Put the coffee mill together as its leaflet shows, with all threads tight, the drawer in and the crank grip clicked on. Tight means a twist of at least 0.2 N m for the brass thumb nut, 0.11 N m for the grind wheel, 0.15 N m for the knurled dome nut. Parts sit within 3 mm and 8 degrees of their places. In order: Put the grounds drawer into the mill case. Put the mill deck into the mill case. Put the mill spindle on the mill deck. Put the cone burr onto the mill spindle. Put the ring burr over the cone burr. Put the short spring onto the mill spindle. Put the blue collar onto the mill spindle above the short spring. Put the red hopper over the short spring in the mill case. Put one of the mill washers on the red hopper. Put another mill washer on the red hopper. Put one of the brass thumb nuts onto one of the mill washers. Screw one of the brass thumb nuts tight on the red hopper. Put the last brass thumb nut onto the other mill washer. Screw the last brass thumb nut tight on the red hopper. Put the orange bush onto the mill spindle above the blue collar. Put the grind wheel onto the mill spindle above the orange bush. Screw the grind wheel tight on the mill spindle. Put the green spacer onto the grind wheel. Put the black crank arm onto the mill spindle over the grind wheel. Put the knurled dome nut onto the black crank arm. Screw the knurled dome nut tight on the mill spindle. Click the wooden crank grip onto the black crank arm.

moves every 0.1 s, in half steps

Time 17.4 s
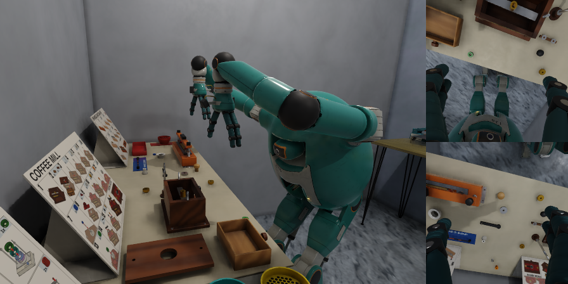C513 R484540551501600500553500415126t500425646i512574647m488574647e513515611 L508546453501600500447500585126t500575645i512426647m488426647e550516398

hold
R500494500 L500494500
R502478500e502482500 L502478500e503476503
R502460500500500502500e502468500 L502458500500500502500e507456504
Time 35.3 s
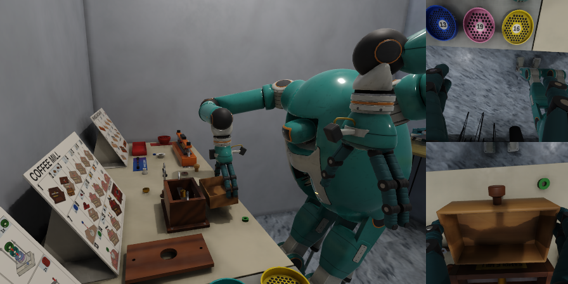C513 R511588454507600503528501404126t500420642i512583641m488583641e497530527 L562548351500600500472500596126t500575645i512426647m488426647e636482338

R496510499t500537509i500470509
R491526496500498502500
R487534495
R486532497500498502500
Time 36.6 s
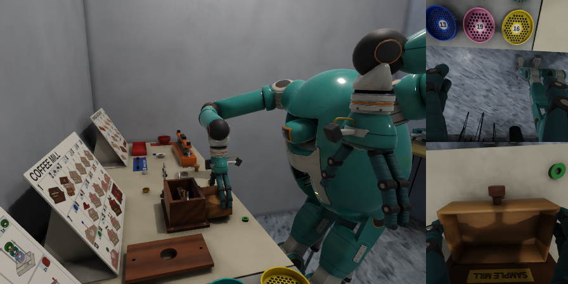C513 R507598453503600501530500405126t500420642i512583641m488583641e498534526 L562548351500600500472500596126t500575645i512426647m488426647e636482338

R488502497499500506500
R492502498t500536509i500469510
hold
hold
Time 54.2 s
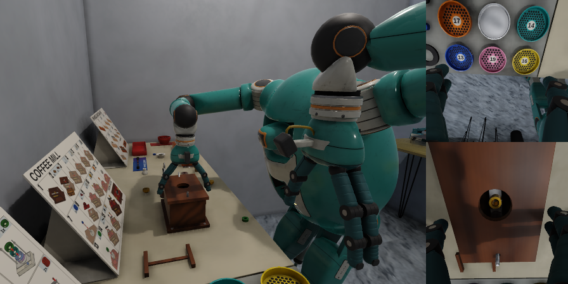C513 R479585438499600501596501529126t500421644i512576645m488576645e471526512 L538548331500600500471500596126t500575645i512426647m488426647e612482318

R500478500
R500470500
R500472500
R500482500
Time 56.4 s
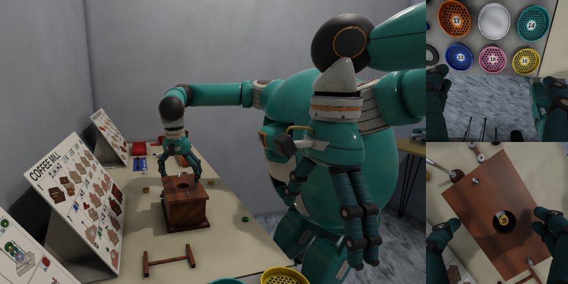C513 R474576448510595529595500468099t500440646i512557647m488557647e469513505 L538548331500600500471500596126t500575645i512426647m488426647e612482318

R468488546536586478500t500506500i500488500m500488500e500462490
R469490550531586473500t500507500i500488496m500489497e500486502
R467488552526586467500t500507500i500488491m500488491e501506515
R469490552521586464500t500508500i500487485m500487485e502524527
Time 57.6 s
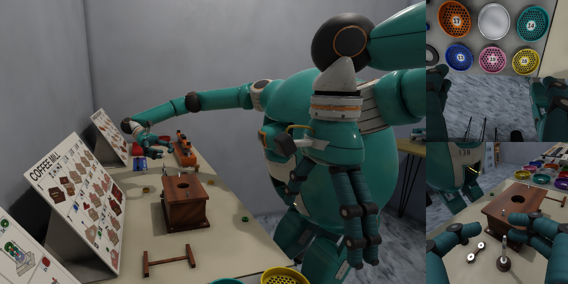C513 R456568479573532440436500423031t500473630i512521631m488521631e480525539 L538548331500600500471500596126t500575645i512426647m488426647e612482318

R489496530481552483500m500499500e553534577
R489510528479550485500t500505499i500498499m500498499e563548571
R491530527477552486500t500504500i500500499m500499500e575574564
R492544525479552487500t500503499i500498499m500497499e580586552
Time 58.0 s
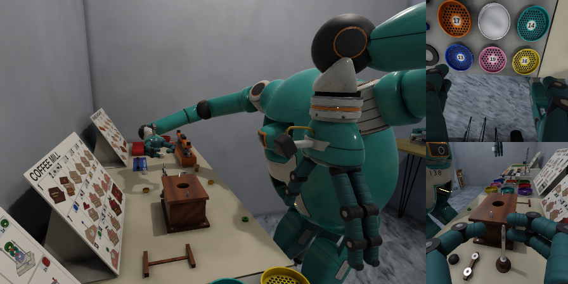C513 R453570484547513412412499453024t500478629i512519630m488519631e493536555 L538548331500600500471500596126t500575645i512426647m488426647e612482318

R494554515483538492500t500501500i500501500m500501500e562580523
R500570502489522495500m500501500e538578495
R500562492494510499500e521562480
R502548492498504500500e510544478
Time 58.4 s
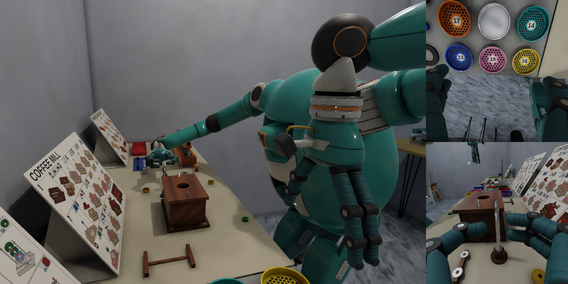C513 R452583486529503404404500471023t500479629i512520630m488520630e503552556 L538548331500600500471500596126t500575645i512426647m488426647e612482318

R501524496e503522486
hold
hold
hold
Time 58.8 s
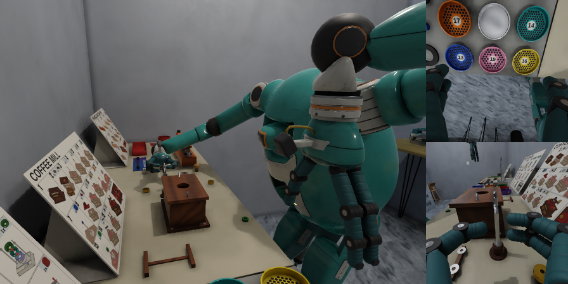C513 R452586485528503404404500472024t500479629i512520630m488520630e503555554 L538548331500600500471500596126t500575645i512426647m488426647e612482318

R508500477
R515500454500498502500e512522493
R516500450e515532487
R512500460e513528489
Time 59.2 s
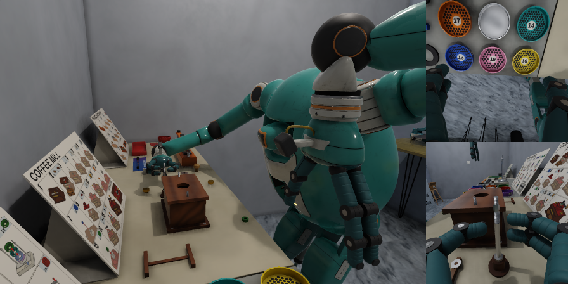C513 R455585477529503404404499471024t500479629i512520630m488520630e505559553 L538548331500600500471500596126t500575645i512426647m488426647e612482318

R506500477e508516494
R502502492
hold
R500500500
Rt500504500i500496500m500496500
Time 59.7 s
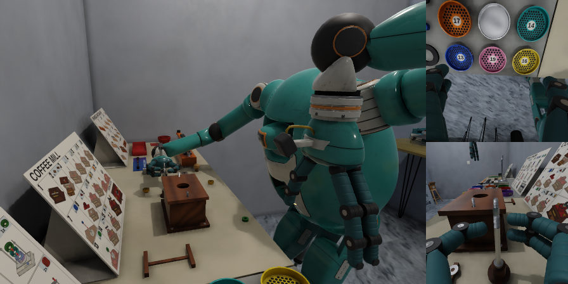C513 R456586475529503404404499471023t500479629i512520630m488520630e506561552 L538548331500600500471500596126t500575645i512426647m488426647e612482318

Rt500505500m500495500
Ri500496500m500495500
Rt500503500i500496500m500495500
Rt500503500i500496500m500495500
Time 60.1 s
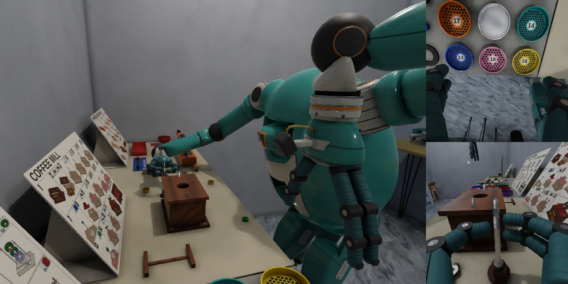C513 R456586475529503404404499471013t500484630i512515630m488514631e506561552 L538548331500600500471500596126t500575645i512426647m488426647e612482318

Rt500503500i500496500m500495500
Rt500503500i500496501m500495500
Rt500504500i500496501m500495500
Rt500504500i500495500m500495500
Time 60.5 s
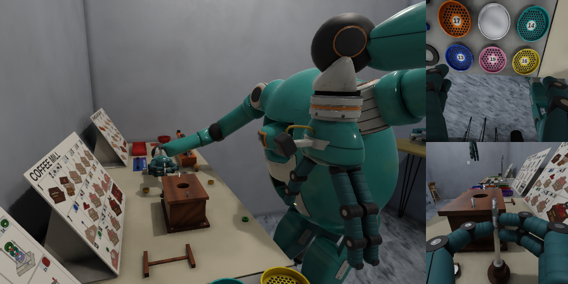C513 R455586475529503404404499471004t500488630i512510631m488508631e506561552 L538548331500600500471500596126t500575645i512426647m488426647e612482318

Rt500499500i500495500m500500499
Rt500500499i500497500m500499500
Rt500504497i500498498m500497498
R500496500t500508496i500496497m500494497
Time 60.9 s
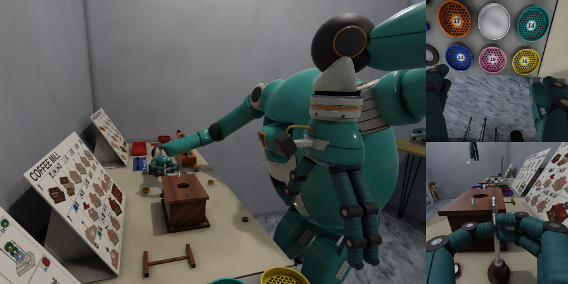C513 R456586475529503404404499471000t500491628i512506630m488505630e506561552 L538548331500600500471500596126t500575645i512426647m488426647e612482318

R500474500t500509495i500494496m500492496e507502504
R500448498e515506508
R506420493t500505498i500495498m500495498e515496516
R512404486t500504499i500497499m500496499e514492520
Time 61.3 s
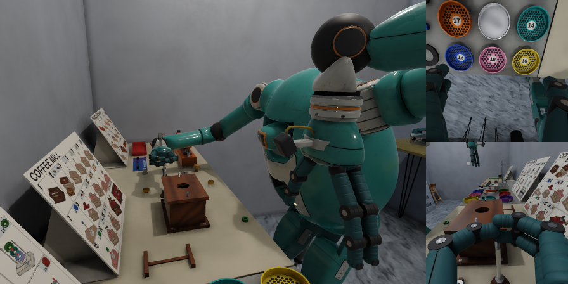C513 R456572474529503404404499471000t500495626i512503628m488502628e509561554 L538547331500600500471500596126t500575645i512426647m488426647e612482318

R522402468t500500501i500500501m500499501e513494515
R536414447t500498502i500501501m500500501
R548432429t500499501
R557456417
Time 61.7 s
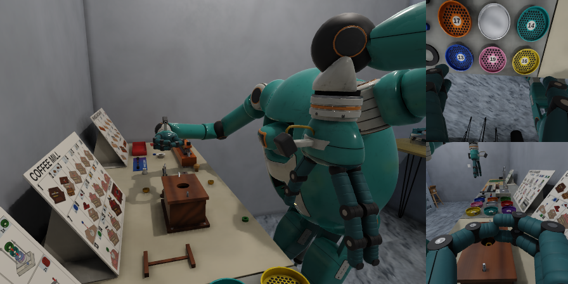C513 R465555461529504404404499471000t500494628i512504630m488503630e510559557 L538548331500600500471500596126t500575645i512426647m488426647e612482318

R561470410
R558480413
R546506429
R532530452
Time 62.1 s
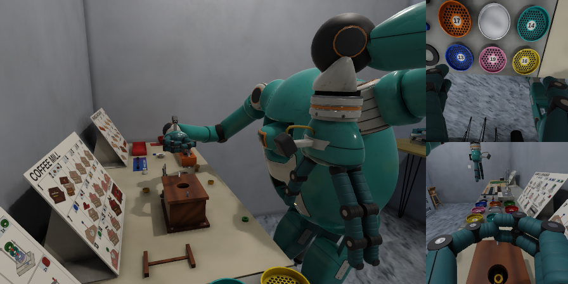C513 R476554444529503404404499471000t500494628i512504630m488503630e510563554 L538548331500600500471500596126t500575645i512426647m488426647e612482318

R516540477e508516492
R504538493
R500524500
R500510500
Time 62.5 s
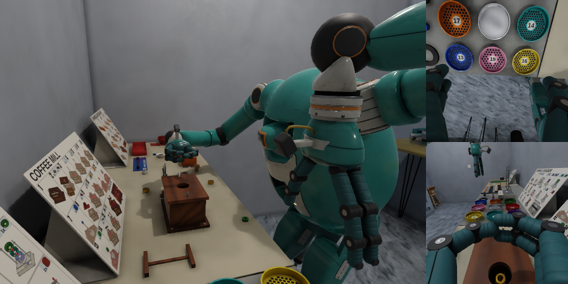C513 R478560442529503404404499471000t500494628i512504630m488503630e512566552 L538548331500600500471500596126t500575645i512426647m488426647e612482318

hold
hold
R486502525
R471504553t500497501i500504501m500504501
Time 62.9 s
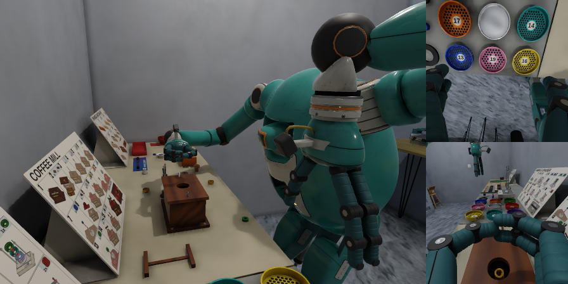C513 R475561446529503404404499471000t500494628i512504630m488503630e512565552 L538548331500600500471500596126t500575645i512426647m488426647e612482318

R457508576t500490502i500511501m500512501
R449510592t500486502i500515501m500515501
R445512600t500489500m500513500
R444512602500500500500t500494500e492476515
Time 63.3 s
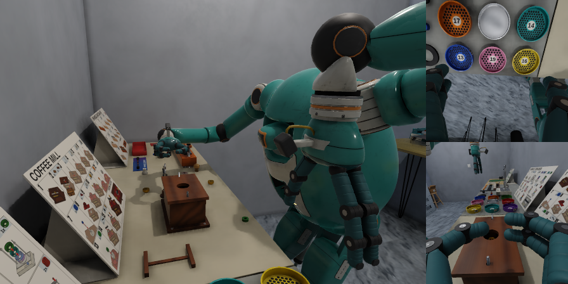C513 R464563466529503404404499471020t500480630i512518631m488517631e514562556 L538548331500600500471500596126t500575645i512426647m488426647e612482318

R445518598e486476509
R447526590t500499500
R458544570
R470558548
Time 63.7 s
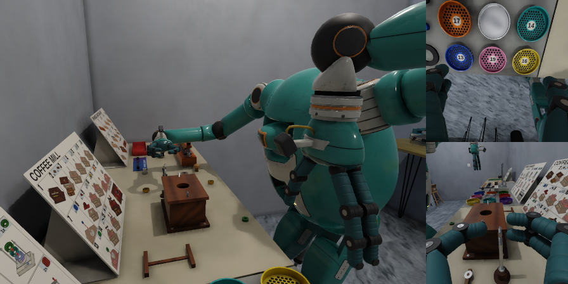C513 R454571484529503404404499471024t500479629i512520631m488520631e510559556 L538548331500600500471500596126t500575645i512426647m488426647e612482318

R482568524
R490566506
R499556498
R501544494
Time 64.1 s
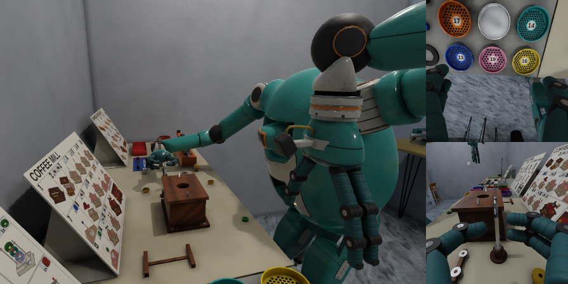C513 R452584485529503404404499471024t500479629i512520631m488520631e507563550 L538548331500600500471500596126t500575645i512426647m488426647e612482318

R501526496
hold
R500500500
hold
R501500496
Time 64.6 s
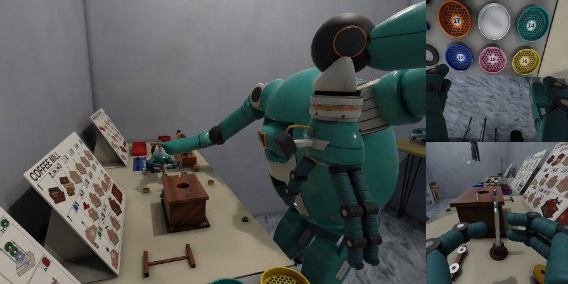C513 R452586485529503404404499471024t500479629i512520631m488520631e507564549 L538548331500600500471500596126t500575645i512426647m488426647e612482318

R504500483
R510500465
R514500458e510508502
R514502458
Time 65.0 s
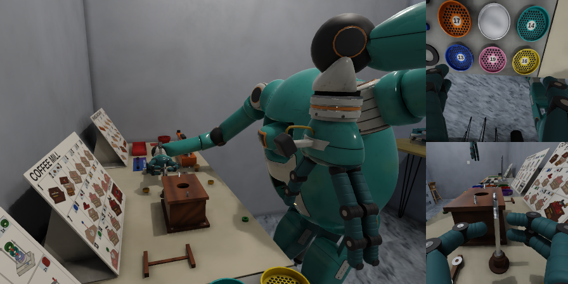C513 R455586478529503404404499471024t500479629i512520631m488520631e509566549 L538548331500600500471500596126t500575645i512426647m488426647e612482318

R510500465
R509500471
R504500484
hold
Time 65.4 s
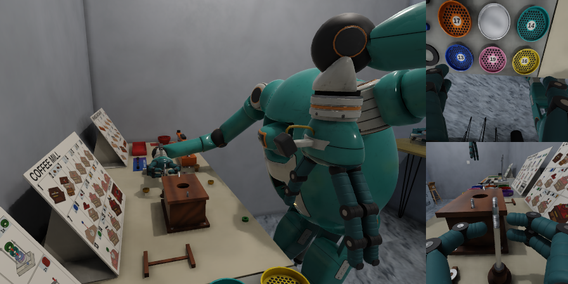C513 R456586473529503404404499471024t500479629i512520631m488520631e510567548 L538548331500600500471500596126t500575645i512426647m488426647e612482318

R500500500
hold
Rt500505500i500495500m500496500
Rt500506500m500495500
Ri500495500m500495500
Rt500503500i500495500m500495500
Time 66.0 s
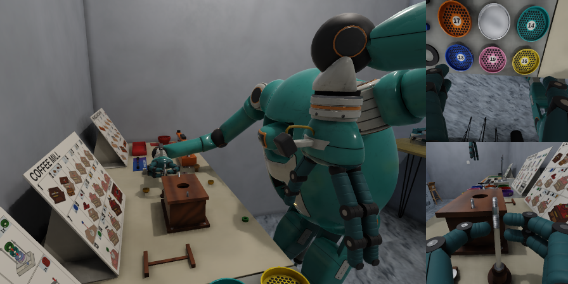C513 R456586473529503404404499471014t500484629i512515631m488515631e510567548 L538548331500600500471500596126t500575645i512426647m488426647e612482318

Rt500503500i500495500m500495500
Rt500503500i500495500m500495500
Rt500503500i500495500m500495500
Rt500504500i500495500m500495500
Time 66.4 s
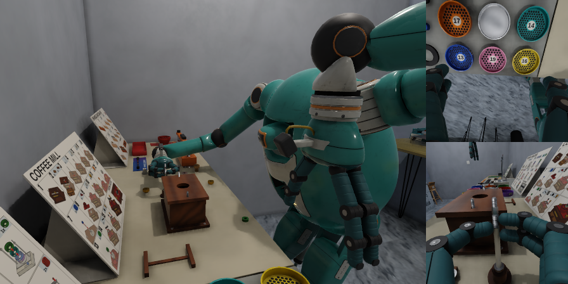C513 R456586473529503404404499471006t500487630i512510631m488510631e510567548 L538548331500600500471500596126t500575645i512426647m488426647e612482318

Rt500499500i500494500m500497500
Rt500502498i500498498m500498498
Rt500506495i500496496m500495496
Rt500510493i500495495m500494495
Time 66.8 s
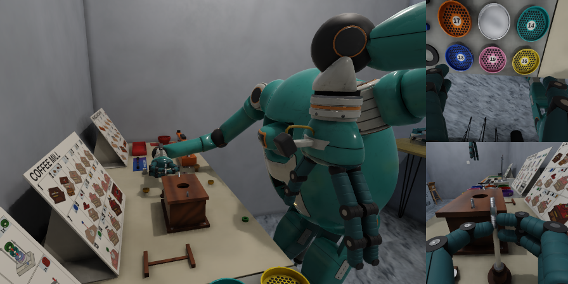C513 R456586473529503404404499471003t500488629i512507630m488508630e510567548 L538548331500600500471500596126t500575645i512426647m488426647e612482318

hold
Rt500509496i500493497m500493497
hold
Rt500508496
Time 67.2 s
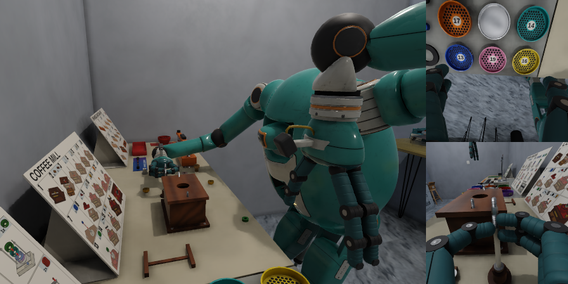C513 R456586473529503404404499471001t500489629i512507630m488508630e510567548 L538548331500600500471500596126t500575645i512426647m488426647e612482318

Ri500493496
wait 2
R500496500
R500474500
R500446498
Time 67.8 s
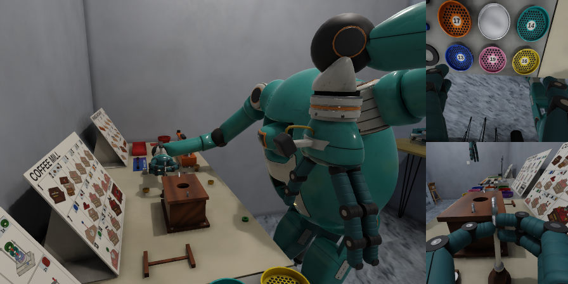C513 R456584473529503404404499471001t500489629i512507631m488508630e510567549 L538548331500600500471500596126t500575645i512426647m488426647e612482318

R503422495
R509406488e503470530
R522404470498500500500e504474528
R535412451494500499500e506486518
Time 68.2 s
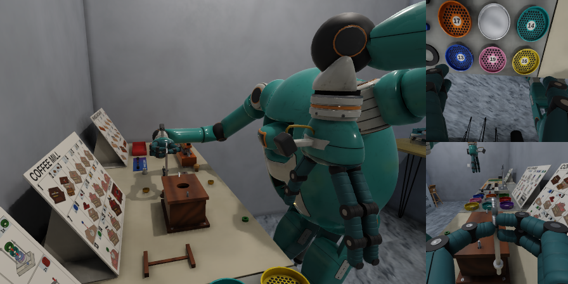C513 R460562468529503404404499471001t500489629i512507630m488507630e510561555 L538548331500600500471500596126t500575645i512426647m488426647e612482318

R548434431494500499500
R554452421494500499500
R558468413492500498500
R558478415492500498500
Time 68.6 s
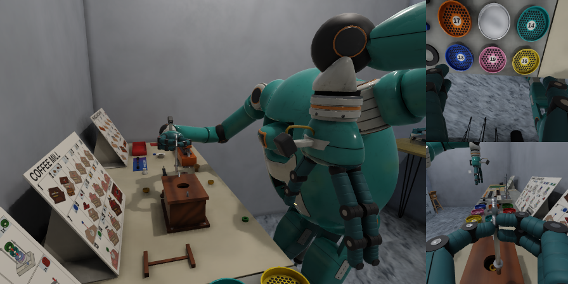C513 R472552450529498404404499471001t500489629i512507630m488507630e512563554 L538548331500600500471500596126t500575645i512426647m488426647e612482318

R545504433494500499500
R530530454496502499500e511524482
R516542477
R505538495
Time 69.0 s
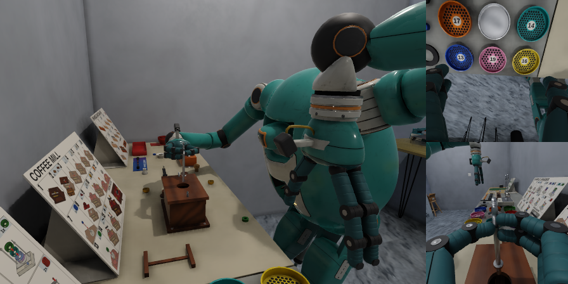C513 R478558442528495404404499472001t500489629i512507630m488507630e514568550 L538548331500600500471500596126t500575645i512426647m488426647e612482318

R500524502
hold
R500500500
hold
R500502500502500500500
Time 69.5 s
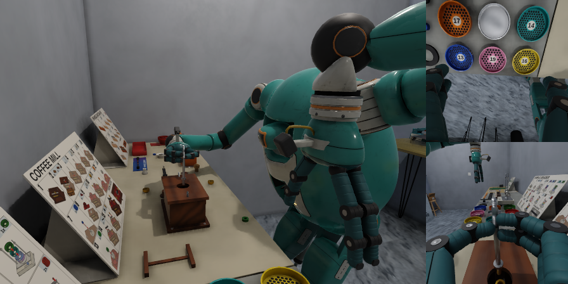C513 R478560442528496404404499472001t500489629i512507630m488507630e515570549 L538548331500600500471500596126t500575645i512426647m488426647e612482318

R499512498510500502500
R499520496516500504500
R499522496514500503500
R499520498510500502500
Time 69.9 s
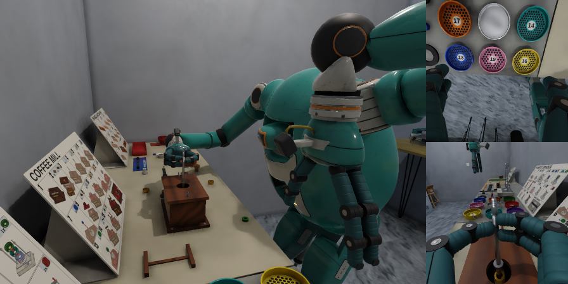C513 R477564441528505404404499472001t500489629i512507630m488507630e513567551 L538548331500600500471500596126t500575645i512426647m488426647e612482318

R498518500
R500512500
hold
R500502500
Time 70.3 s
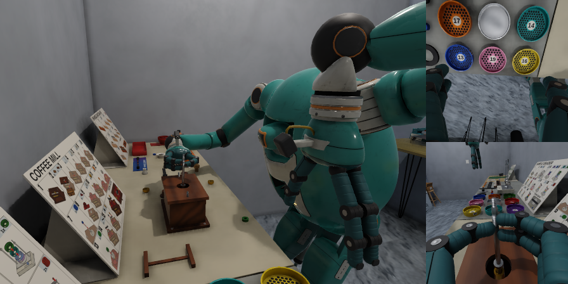C513 R477567441528506404404499472001t500489629i512507630m488507630e513567550 L538548331500600500471500596126t500575645i512426647m488426647e612482318

hold
hold
R500506500
R500514500
R500518500
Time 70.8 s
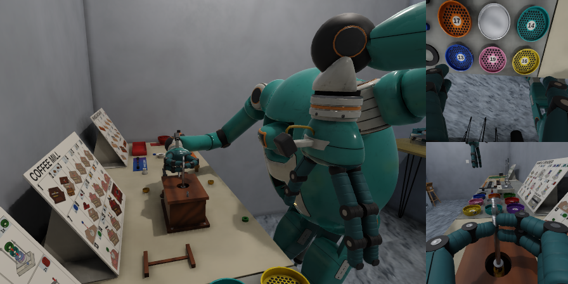C513 R477569441528506404404499472001t500489629i512507630m488507630e513568550 L538548331500600500471500596126t500575645i512426647m488426647e612482318

R500516500
hold
R500504500502500500500
hold
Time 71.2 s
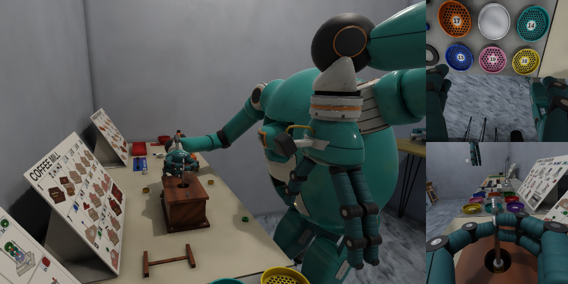C513 R477570441528507404404499472001t500489629i512507630m488507631e514569550 L538548331500600500471500596126t500575645i512426647m488426647e612482318

hold
Rt500506497i500494497m500495497
Rt500502499i500498499m500498499
Rt500499500i500501500m500501500
Rt500498500i500502500m500502500
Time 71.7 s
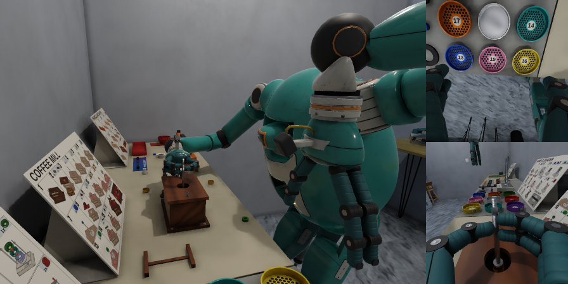C513 R477570441528507404404499472003t500488629i512508631m488508631e514569550 L538548331500600500471500596126t500575645i512426647m488426647e612482318

Rt500496500i500504500m500504500
Rt500495500i500505500m500505500
Rt500488501i500514500m500513500
Rt500490501m500512500
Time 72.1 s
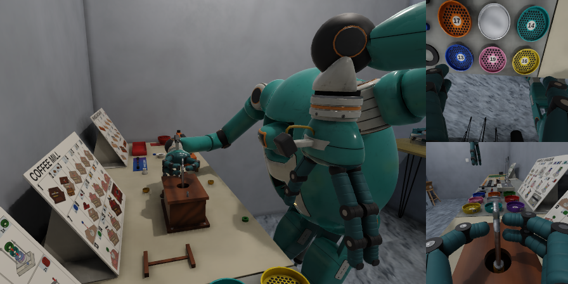C513 R477570441528507404404499472020t500480630i512517630m488517631e514569550 L538548331500600500471500596126t500575645i512426647m488426647e612482318

hold
Rt500498500
Ri500501500
hold
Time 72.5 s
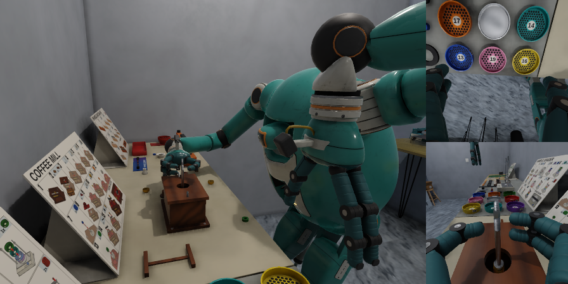C513 R477570441528507404404499472030t500476630i512523631m488523631e514569550 L538548331500600500471500596126t500575645i512426647m488426647e612482318

R499500504
R495498519
R489498536
R488498540
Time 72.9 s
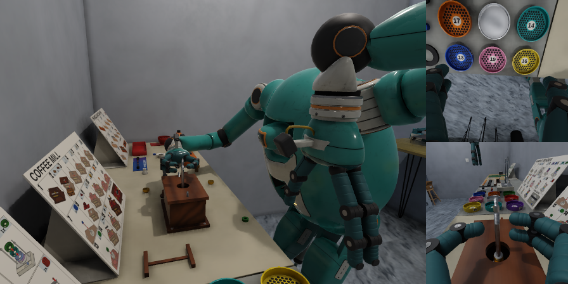C513 R476570446528507404404499472030t500476630i512523631m488523631e515568552 L538548331500600500471500596126t500575645i512426647m488426647e612482318

R490498533
R494498517
hold
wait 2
Rt500495506i500506506m500506506
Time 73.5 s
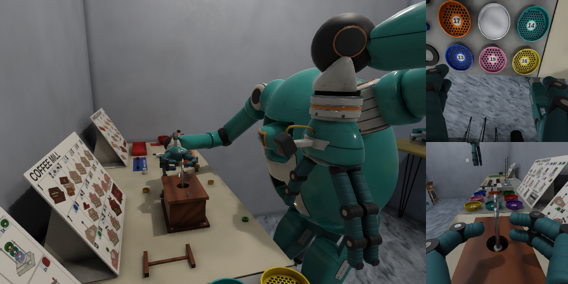C513 R475570449528507404404499472031t500475630i512523631m488523631e515567553 L538548331500600500471500596126t500575645i512426647m488426647e612482318

Rt500481514i500522515m500522515
Rt500465516i500539516m500539516
Rt500461509i500542508m500542508
hold
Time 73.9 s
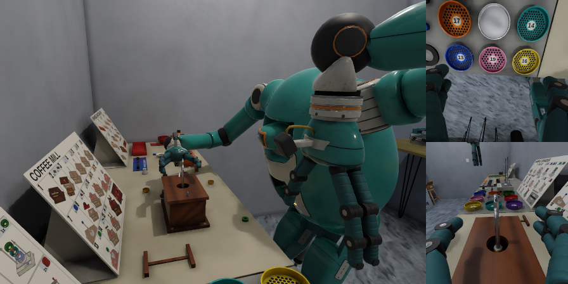C513 R475570449528507404404499472112t500437647i512566648m488566648e515567553 L538548331500600500471500596126t500575645i512426647m488426647e612482318

Rt500483498m500513498
Ri500504499
Ri500502500
R500500502t500501500i500498500m500498500
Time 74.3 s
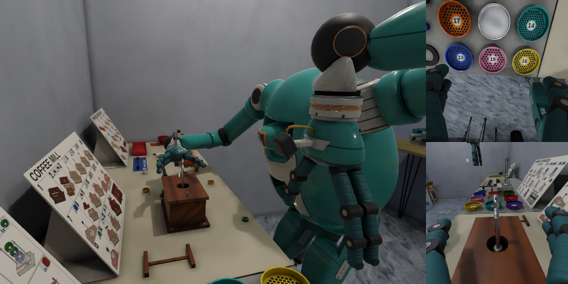C513 R475570449528507404404499472126t500425645i512574646m488573646e515567553 L538548331500600500471500596126t500575645i512426647m488426647e612482318

R489502520508500502500t500513500i500489500m500489500e490478516
R473506545521500507500i500488500m500488500
R454508571534500512500t500510500i500489500m500489500
R440510593544500515500t500507500i500489500m500489500
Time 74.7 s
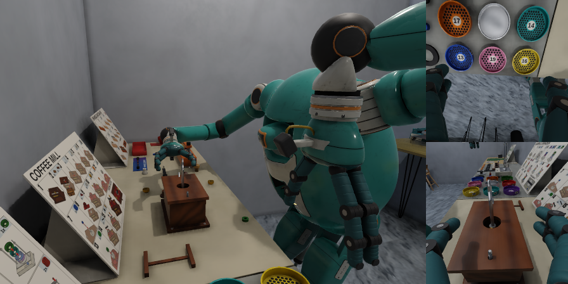C513 R467572461527526407404498472103t500439646i512560647m488559647e512558559 L538547331500600500471500596126t500575645i512426647m488426647e612482318

R434512603552500515500t500505500i500489500m500488500
R433512605553502517500t500505500i500489500m500489500
R434512603552502517500t500506500i500489500m500489500
R433514605552502517500t500507500i500489500m500488500e473424510
